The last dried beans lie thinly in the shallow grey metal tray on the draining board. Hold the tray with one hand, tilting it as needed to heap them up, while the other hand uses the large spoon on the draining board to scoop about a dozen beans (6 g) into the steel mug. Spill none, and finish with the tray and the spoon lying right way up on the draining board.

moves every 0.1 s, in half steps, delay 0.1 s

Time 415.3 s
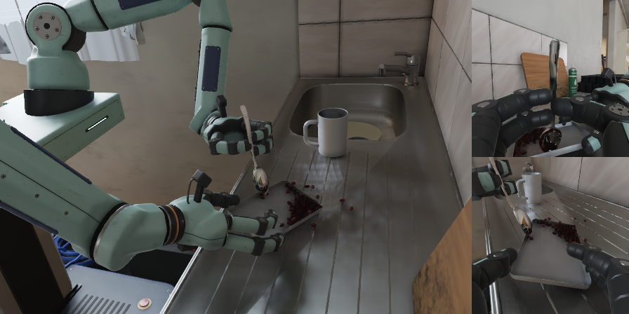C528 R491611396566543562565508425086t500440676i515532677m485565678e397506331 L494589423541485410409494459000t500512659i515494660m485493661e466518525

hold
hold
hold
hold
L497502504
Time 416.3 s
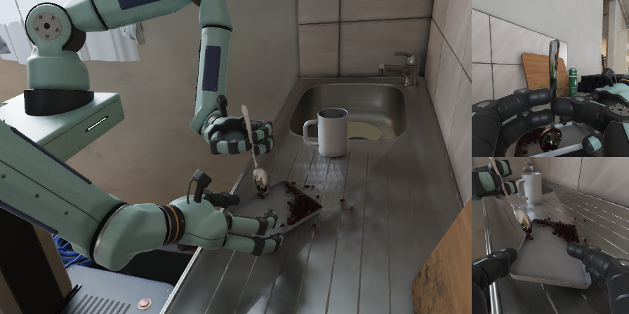C528 R491611396566542562565508425086t500440676i515532677m485565678e397506331 L495589424541485410409494459000t500512659i515494660m485493661e466518526

L490502498
hold
L496502502
L500502504
hold
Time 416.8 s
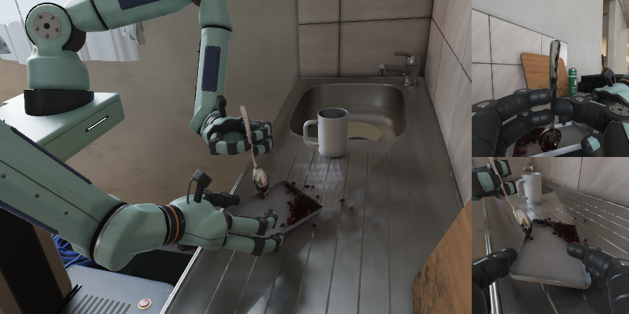C528 R491611396566542562566508425086t500440676i515532677m485565678e397506331 L494589423541485410409494459000t500512659i515494660m485493661e466518525

L497502504
hold
L493502499
hold
L493502499
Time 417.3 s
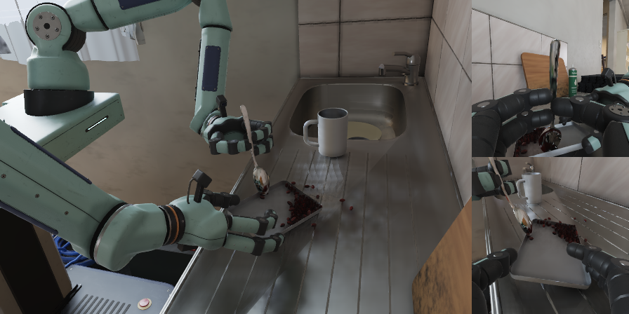C528 R491611396566542562566508425086t500440676i515532677m485565678e397506331 L494589423541485410409494459000t500512659i515494660m485493661e466518525

hold
L497502504
hold
hold
hold
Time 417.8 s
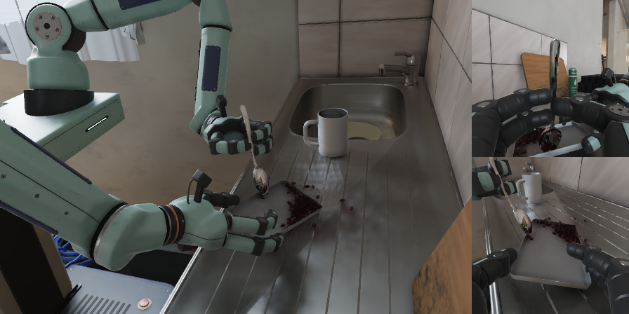C528 R491611396566542562566508425086t500440676i515532677m485565678e397506331 L494589423541485410409494459000t500512659i515494660m485493661e466518526

hold
hold
hold
hold
hold
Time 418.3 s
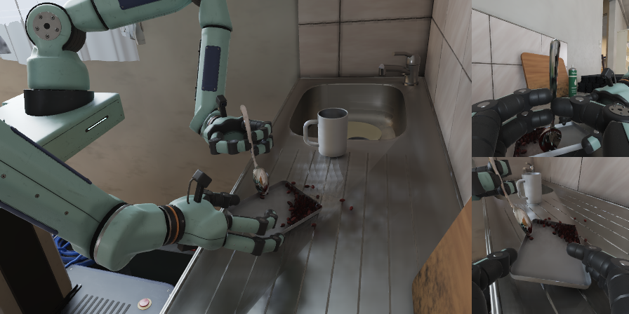C528 R491611396566542562566508425086t500440676i515532677m485565678e397506331 L494589423541485410409494459000t500512659i515494660m485493661e466518526

hold
hold
hold
hold
hold
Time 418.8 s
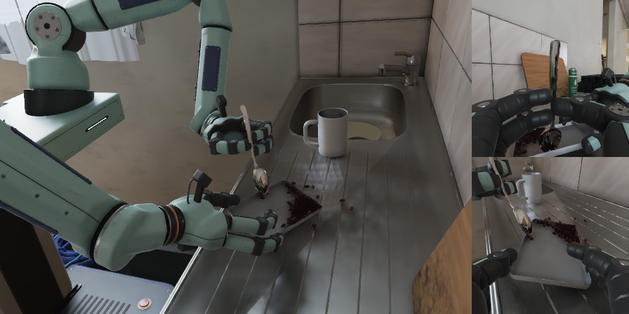C528 R491611396566542562566508425086t500440676i515532677m485565678e397506331 L494589423541485410409494459000t500512659i515494660m485493661e466518526

hold
hold
hold
hold
hold
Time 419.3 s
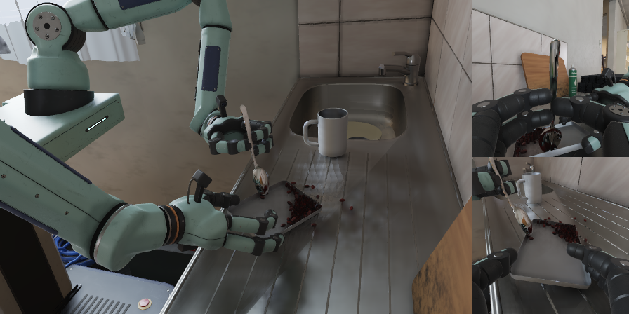C528 R491611396566542562566508425086t500440676i515532677m485565678e397506331 L494589423541485410409494459000t500512659i515494660m485493661e466518526

hold
hold
hold
hold
hold
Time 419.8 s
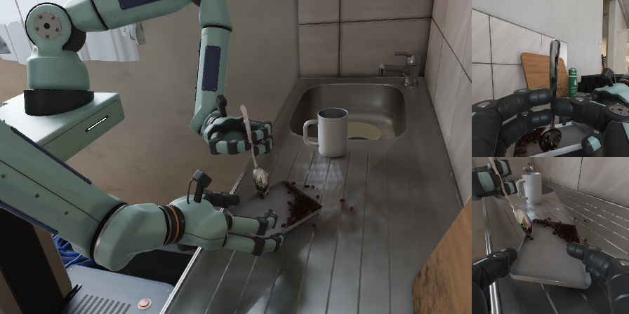C528 R491611396566542562566508425086t500440676i515532677m485565678e397506331 L494589423541485410409494459000t500512659i515494660m485493661e466518526

hold
hold
hold
hold
hold
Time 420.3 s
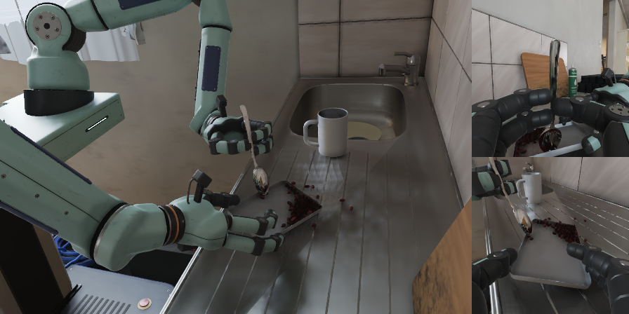C528 R491611396566542562566508425086t500440676i515532677m485565678e397506331 L494589423541485410409494459000t500512659i515494660m485493661e466518526

hold
hold
hold
hold
hold
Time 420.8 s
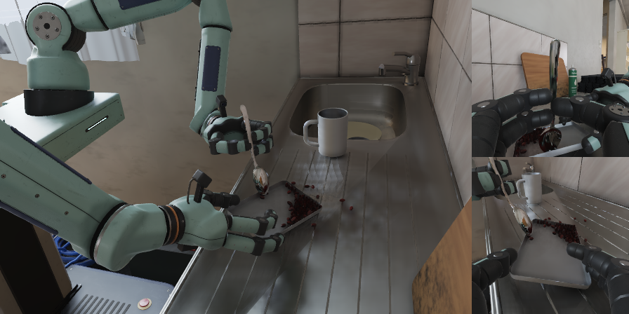C528 R491611396566542562566508425086t500440676i515532677m485565678e397506331 L494589423541485410409494459000t500512659i515494660m485493661e466518526

hold
hold
hold
hold
hold
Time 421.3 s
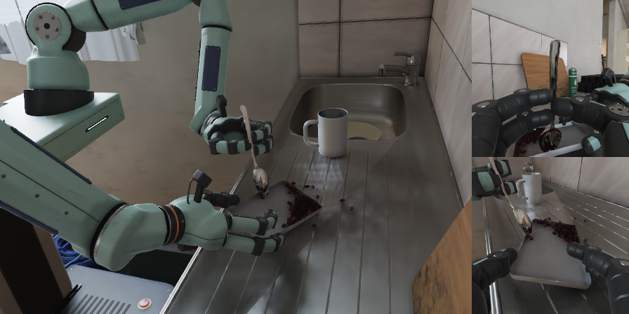C528 R491611396566542562566508425086t500440676i515532677m485565678e397506331 L494589423541485410409494459000t500512659i515494660m485493661e466518526

hold
hold
hold
hold
hold
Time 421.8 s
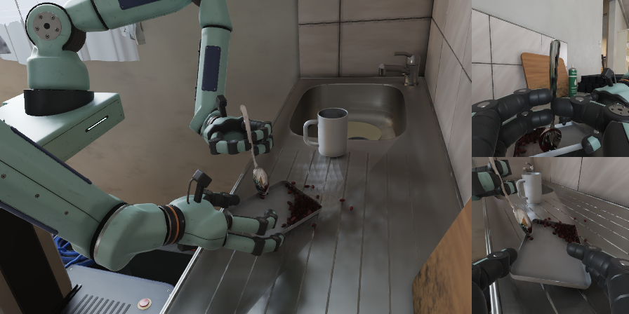C528 R491611396566542562566508425086t500440676i515532677m485565678e397506331 L494589423541485410409494459000t500512659i515494660m485493661e466518526

hold
hold
hold
hold
hold
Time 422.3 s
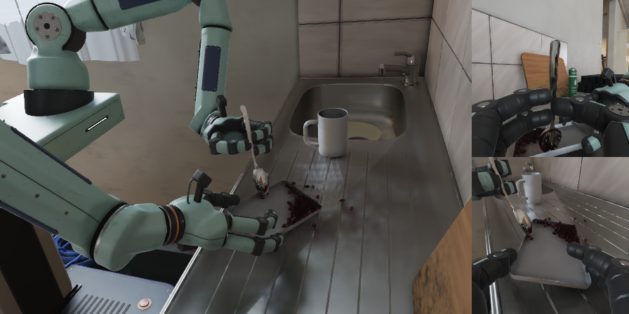C528 R491611396566542562566508425086t500440676i515532677m485565678e397506331 L494589423541485410409494459000t500512659i515494660m485493661e466518526

L497502499503500501500
L499500498504500503500
L500500496507502505500
L503498492511502508500
L504496489513500509500
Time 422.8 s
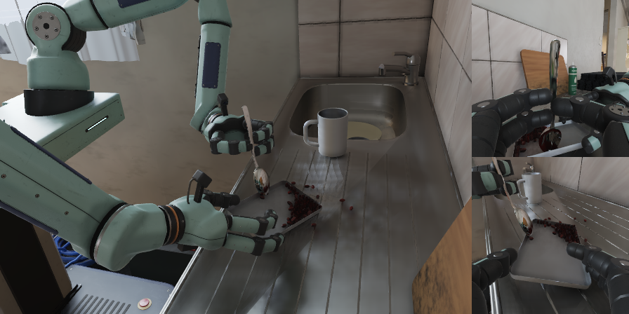C528 R491611396566542562566508425086t500440676i515532677m485565678e397506331 L495589422541489409409493460000t500512659i515494660m485493661e466516524

L504498489514500511500
L506498490514500511500
L506498490514500511500
L505498491514502511500
L505498491512502510500
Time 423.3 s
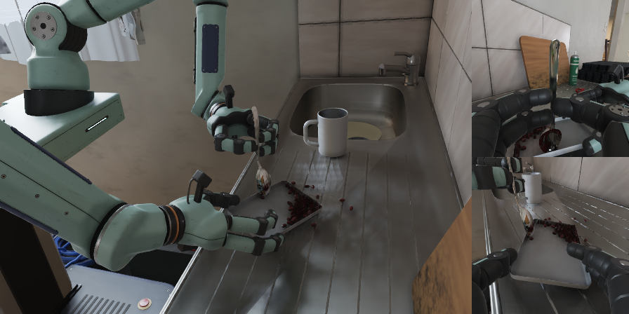C528 R491611396566542562566507425086t500440676i515532677m485565678e397506331 L498589419541504409409489459000t500512659i515494660m485493661e463503518

L506498490512500510500
L504498489512500510500
L501496493510500506500
L501498497507500505500
hold
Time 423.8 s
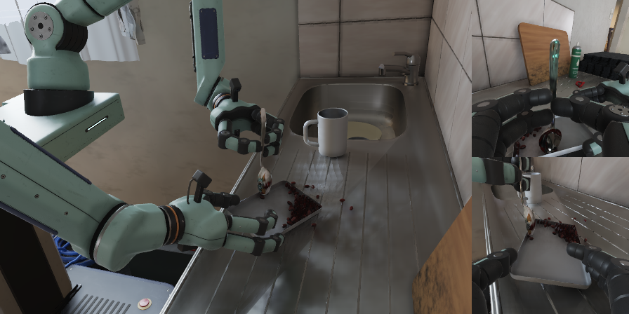C528 R491611396566542562566508425086t500440676i515532677m485565678e397506331 L500588417539516409410486459000t500512659i515494660m485493660e459492512

hold
hold
L496502500
hold
hold
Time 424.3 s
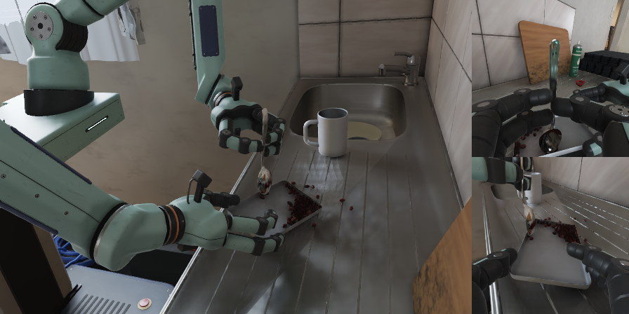C528 R491611396566542562565508425086t500440676i515532677m485565678e397506331 L500588417539517409410486458000t500512659i515494660m485493660e459492512

hold
hold
L496502500503500501500
L498502496505500502500
L501500493507502505500
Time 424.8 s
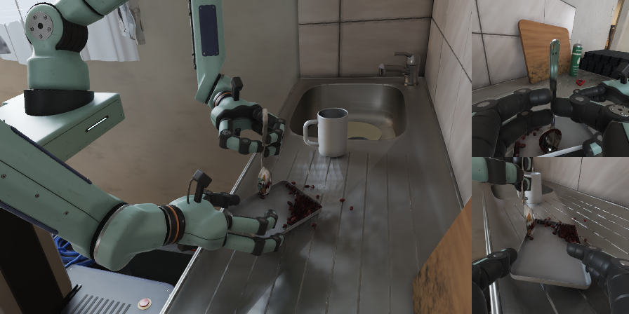C528 R491611396566543562565508425086t500440676i515532677m485565678e397506331 L500588416539518410410486458000t500512659i515494660m485493660e458491511

L503502492510502506500
L505502493511500508500
L505502491512500510500
L504502489514500511500
L504500489513502509500
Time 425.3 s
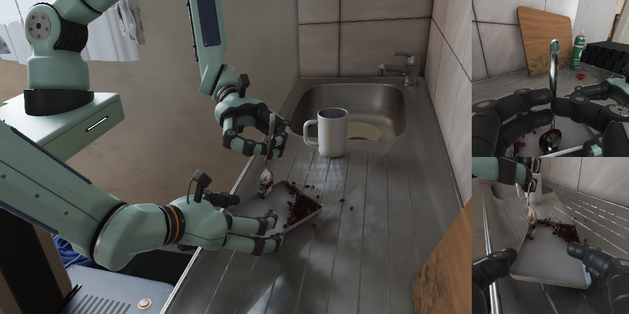C528 R491611396566542562565508425086t500440676i515532677m485565678e397506331 L502589414537528411411483458000t500512659i515494660m485493660e456486508

L505500491513502509500
L505502491512500510500
L504502489512500510500
L502502490512500510500
L501502493510500506500
